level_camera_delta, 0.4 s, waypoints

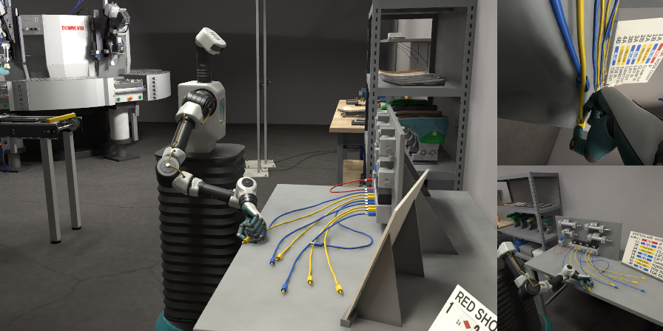R -18 647 1663, -47 61 -63, 82 6 -56, 5, tips 18 32 107, 18 61 108, 7 43 74, -10 40 66, -21 39 60. Base. Camera 651, 0 22 97, 100 1 0

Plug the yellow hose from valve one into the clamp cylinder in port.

R498502500500500500495t503518489i504483489m500500497r500500497l500500498 B500500500
